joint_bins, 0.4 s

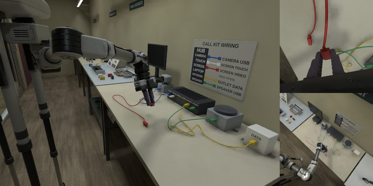R joints 70 108 -99 113 80 -80 106, 726 -189 106, 20 -35 -92, 87 49 1, 20. Torso joints 608. Base. Camera 488 -894 425, 23 91 -34, 97 -24 2

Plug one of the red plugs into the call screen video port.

114 127 156 132 137 109 113 0 128 128 128 128
